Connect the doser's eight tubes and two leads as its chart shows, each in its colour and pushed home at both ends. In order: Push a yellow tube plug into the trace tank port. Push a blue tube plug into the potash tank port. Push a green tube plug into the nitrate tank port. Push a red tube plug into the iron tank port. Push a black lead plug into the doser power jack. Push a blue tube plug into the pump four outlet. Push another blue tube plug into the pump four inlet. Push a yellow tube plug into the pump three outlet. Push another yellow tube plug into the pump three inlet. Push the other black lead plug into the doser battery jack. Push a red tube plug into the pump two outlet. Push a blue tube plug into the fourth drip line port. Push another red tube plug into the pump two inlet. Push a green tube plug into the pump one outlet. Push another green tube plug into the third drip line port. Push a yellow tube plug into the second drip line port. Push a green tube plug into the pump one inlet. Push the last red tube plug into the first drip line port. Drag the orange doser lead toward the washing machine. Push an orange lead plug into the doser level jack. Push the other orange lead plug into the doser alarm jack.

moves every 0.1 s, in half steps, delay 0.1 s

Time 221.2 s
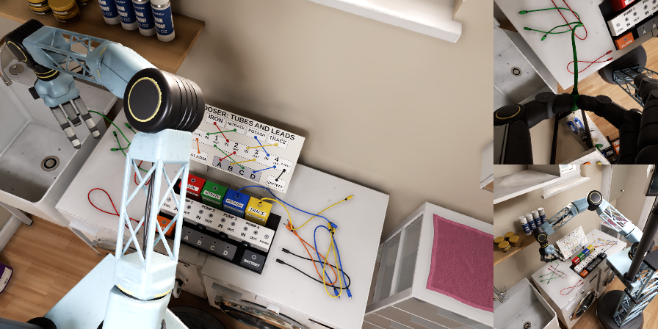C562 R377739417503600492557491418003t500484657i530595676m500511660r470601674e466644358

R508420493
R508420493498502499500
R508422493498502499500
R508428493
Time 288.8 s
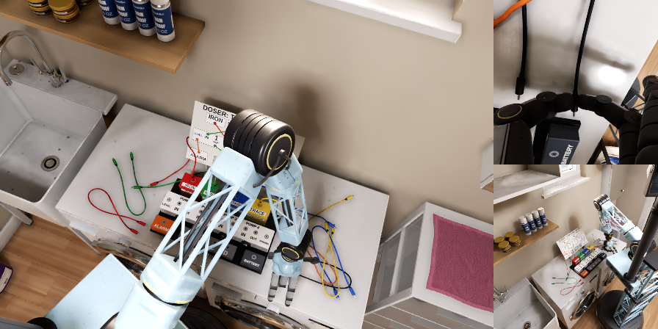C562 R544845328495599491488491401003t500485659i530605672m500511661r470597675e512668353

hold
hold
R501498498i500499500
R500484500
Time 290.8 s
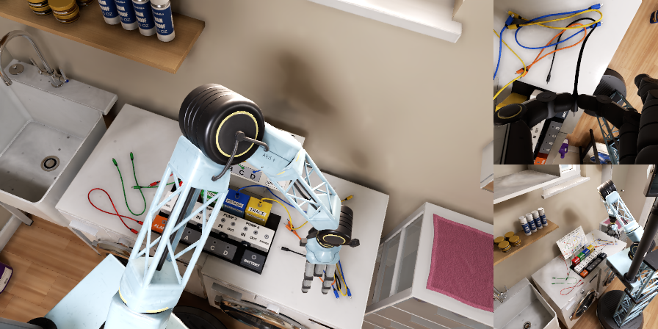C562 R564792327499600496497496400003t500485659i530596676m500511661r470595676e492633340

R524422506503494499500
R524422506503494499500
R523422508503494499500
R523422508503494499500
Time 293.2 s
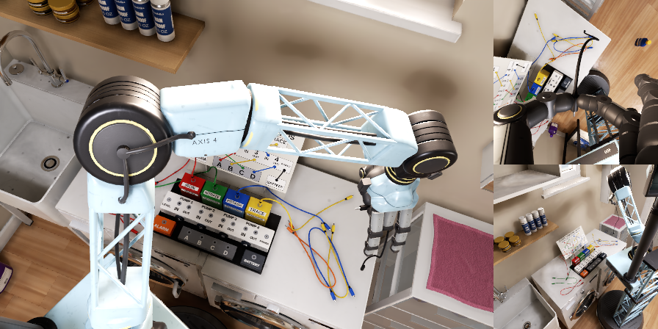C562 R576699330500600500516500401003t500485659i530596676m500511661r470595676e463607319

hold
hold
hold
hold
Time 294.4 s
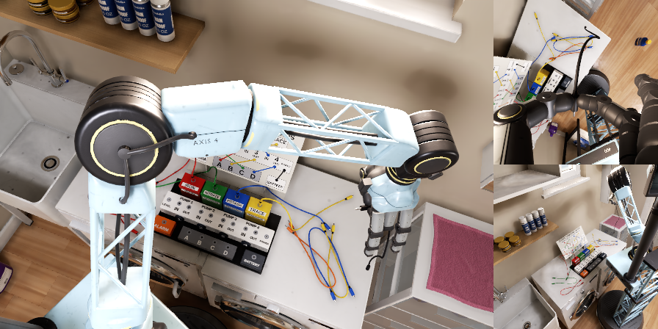C562 R576699330500600500516500401003t500485659i530596676m500511661r470595676e463607319

hold
hold
hold
hold
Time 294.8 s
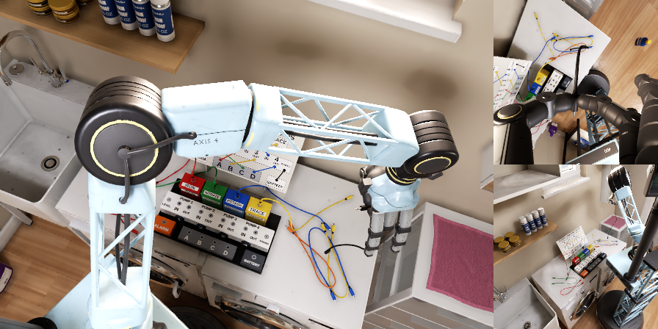C562 R576699330500600500516500401003t500485659i530596676m500511661r470595676e463607319

hold
hold
hold
hold
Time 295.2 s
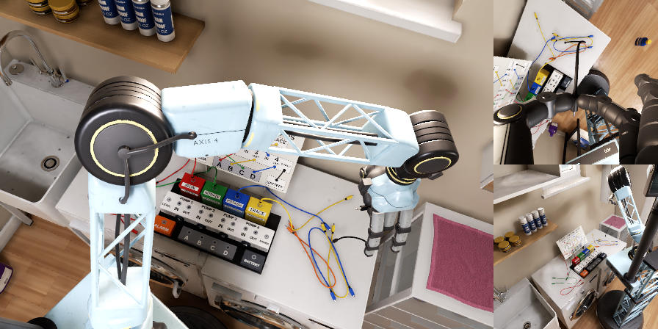C562 R576699330500600500516500401003t500485659i530596676m500511661r470595676e463607319

hold
hold
hold
hold
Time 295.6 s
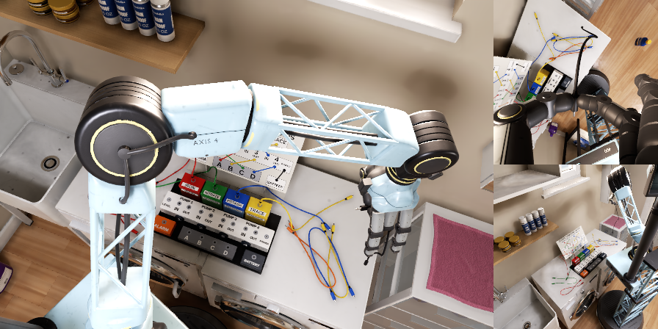C562 R576699330500600500516500401003t500485659i530596676m500511661r470595676e463607319

hold
hold
hold
hold
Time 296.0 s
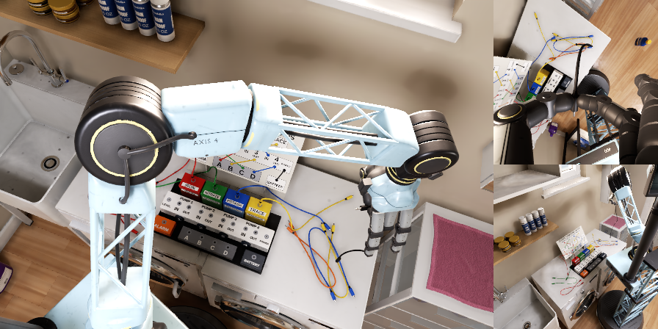C562 R576699330500600500516500401003t500485659i530596676m500511661r470595676e463607319

hold
hold
hold
hold
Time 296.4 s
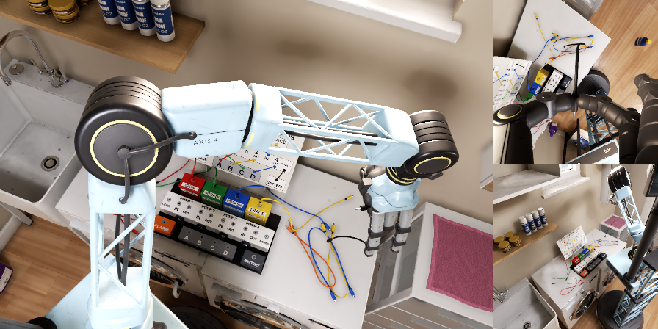C562 R576699330500600500516500401003t500485659i530596676m500511661r470595676e463607319

hold
hold
hold
hold
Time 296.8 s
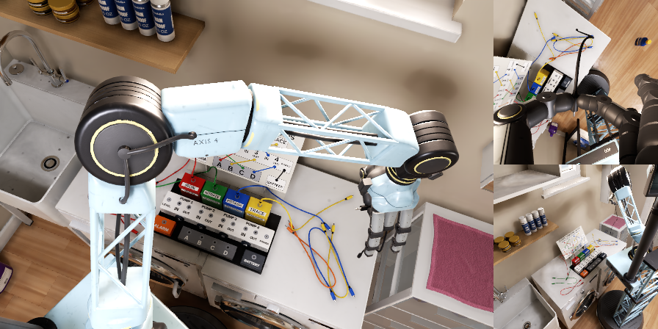C562 R576699330500600500516500401003t500485659i530596676m500511661r470595676e463607319

hold
hold
hold
hold
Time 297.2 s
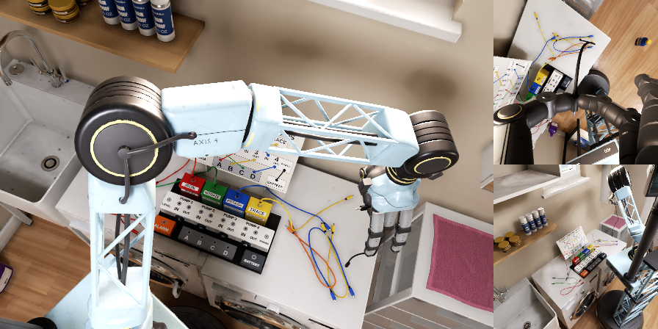C562 R576699330500600500516500401003t500485659i530596676m500511661r470595676e463607319

hold
hold
hold
hold
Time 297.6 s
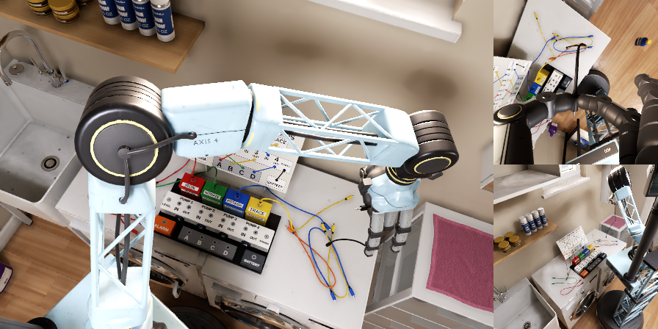C562 R576699330500600500516500401003t500485659i530596676m500511661r470595676e463607319

hold
hold
hold
hold
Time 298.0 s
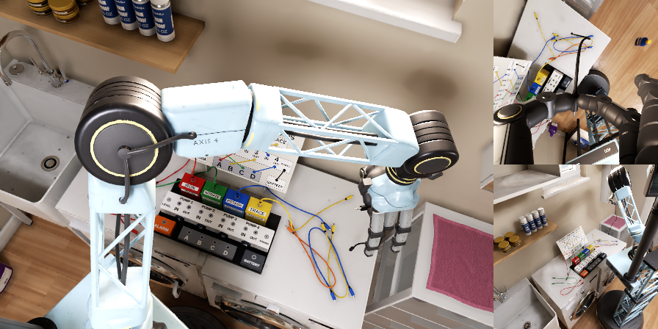C562 R576699330500600500516500401003t500485659i530596676m500511661r470595676e463607319

hold
hold
hold
hold
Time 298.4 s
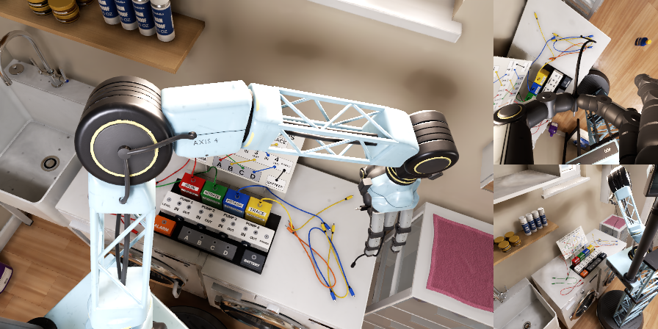C562 R576699330500600500516500401003t500485659i530596676m500511661r470595676e463607319

hold
hold
hold
hold
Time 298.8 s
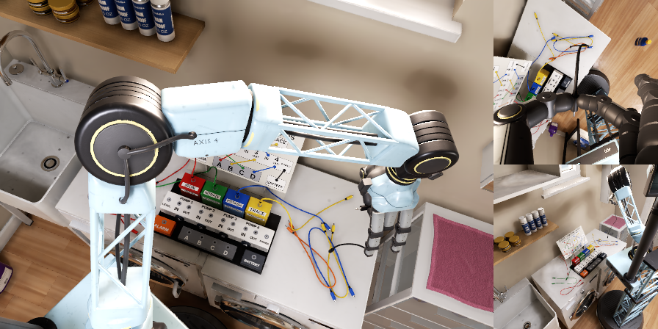C562 R576699330500600500516500401003t500485659i530596676m500511661r470595676e463607319

hold
hold
hold
hold
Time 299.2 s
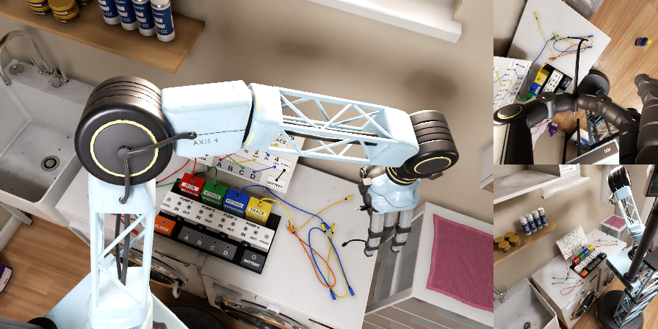C562 R576699330500600500516500401003t500485659i530596676m500511661r470595676e463607319

hold
hold
hold
hold
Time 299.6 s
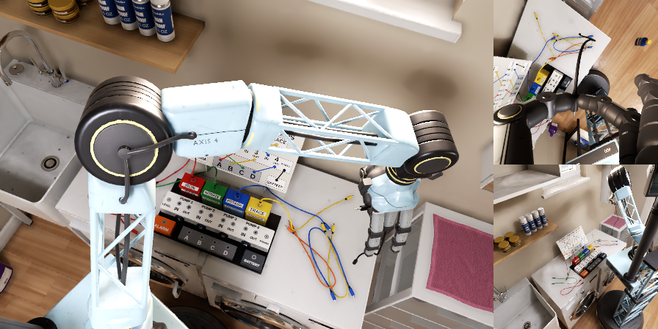C562 R576699330500600500516500401003t500485659i530596676m500511661r470595676e463607319

hold
hold
hold
hold
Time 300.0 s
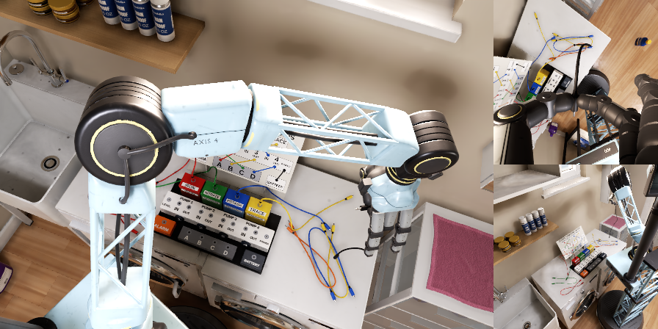C562 R576699330500600500516500401003t500485659i530596676m500511661r470595676e463607319

hold
hold
hold
hold
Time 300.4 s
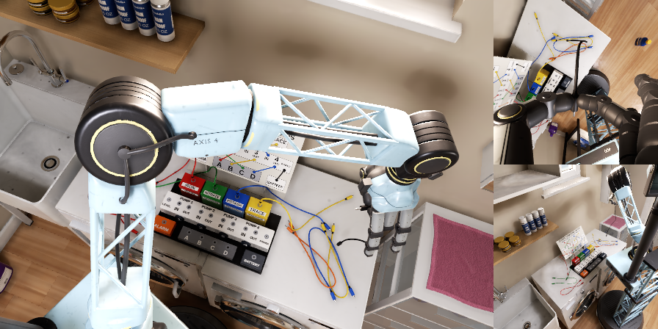C562 R576699330500600500516500401003t500485659i530596676m500511661r470595676e463607319

hold
hold
hold
hold
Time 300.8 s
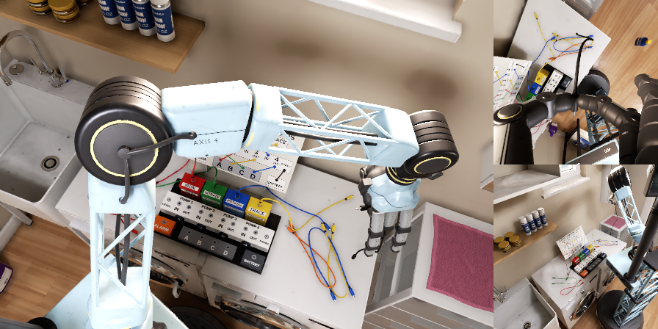C562 R576699330500600500516500401003t500485659i530596676m500511661r470595676e463607319

hold
hold
hold
hold
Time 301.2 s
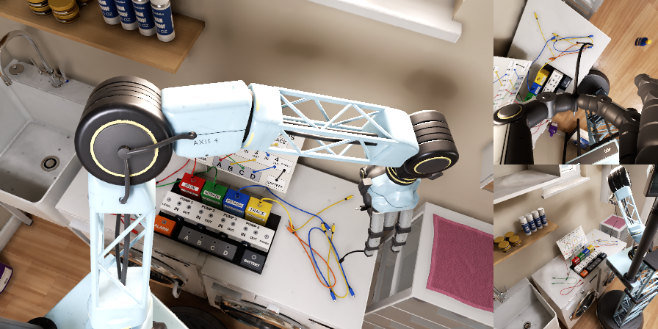C562 R576699330500600500516500401003t500485659i530596676m500511661r470595676e463607319

hold
hold
hold
hold
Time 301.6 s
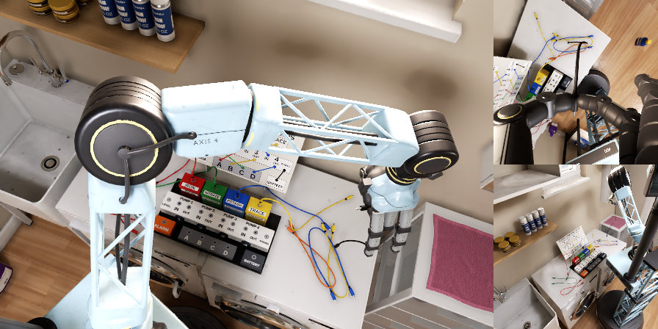C562 R576699330500600500516500401003t500485659i530596676m500511661r470595676e463607319

hold
hold
hold
hold
